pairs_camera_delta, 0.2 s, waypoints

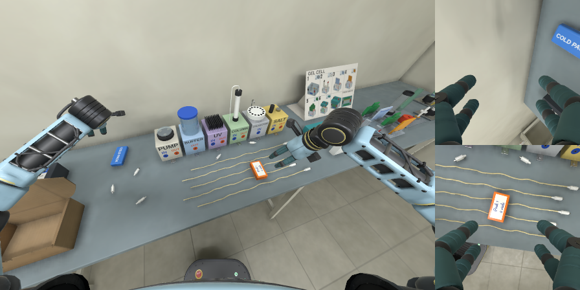R 247 39 534, -14 37 92, 88 -38 28, 75, tips 19 -46 131, 19 46 131, -19 46 131, -19 -46 131. L -475 -99 552, -65 -6 76, 15 97 20, 80, tips 19 48 131, 19 -48 131, -19 -48 131, -19 48 131. Base. Head 0 48. Camera 615, 0 -67 -74

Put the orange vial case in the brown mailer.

R: position x=-15 y=+9 z=+30 rotation rx=-0.6 ry=+1.3 rz=+2.2 grip=+1 thumb thumb_x=+0 thumb_y=-1 thumb_z=-1 index index_x=+0 index_y=+0 index_z=+0 middle middle_x=+0 middle_y=+0 middle_z=+0 ring ring_x=+0 ring_y=+0 ring_z=+0 | L: position x=-21 y=+26 z=+37 rotation rx=+2.4 ry=+4.1 rz=-23.2 grip=-1 thumb thumb_x=+0 thumb_y=+0 thumb_z=+0 index index_x=+0 index_y=+0 index_z=+0 middle middle_x=+0 middle_y=+0 middle_z=+0 ring ring_x=+0 ring_y=+0 ring_z=+0 | base forward=+0 left=+0 turn_left=+0.0 | head pan=-0.1 tilt=+0.0
